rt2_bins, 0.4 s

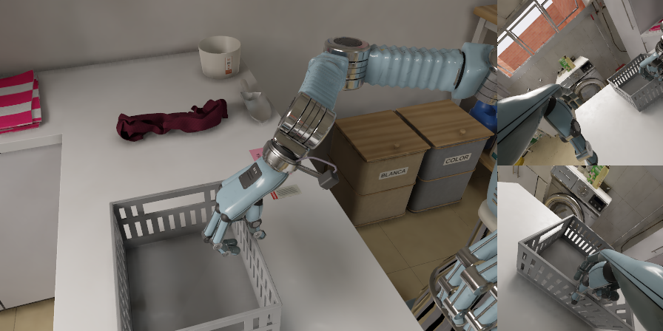R 661 -75 940, -27 1 -96, 96 1 -27, 34, tips 16 64 127, 25 114 127, 7 115 127, -9 63 71, -20 60 63. L 493 246 1176, 0 0 -100, -100 0 0, 108, tips 16 -23 126, 25 -155 127, 6 -155 127, -11 -156 122, -28 -156 103. Camera 805 397 1523, -23 -73 -64, -95 30 0

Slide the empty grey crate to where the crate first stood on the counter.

0 142 128 128 128 128 128 180 128 127 128 128 128 128 128 128 128 128 128 128 128 128 128 128 128 128 128 128 128 0 128 128 128 128 128 128 128 128 128 128 128 128 128 128 128
